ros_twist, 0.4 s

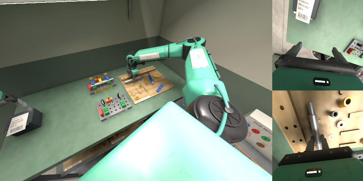R 604 -423 902, 0 0 -100, -98 20 0, 23. L 567 237 1093, 0 0 -100, 0 -100 0, 110. Base. Head -40 48. Camera 117 -52 1440, 51 -43 -75, -64 -77 0

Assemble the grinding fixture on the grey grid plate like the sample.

right_twist: {linear: {x: -0.056, y: 0.104, z: 0.167}, angular: {x: 0.00, y: 0.00, z: 0.00}}
right_gripper: {position: 0.000}
left_twist: {linear: {x: -0.001, y: 0.000, z: 0.001}, angular: {x: 0.00, y: 0.00, z: 0.00}}
left_gripper: {position: 0.110}
cmd_vel: {linear: {x: 0.000, y: 0.000}, angular: {z: 0.000}}
head: {pan: 0.00, tilt: 0.00}
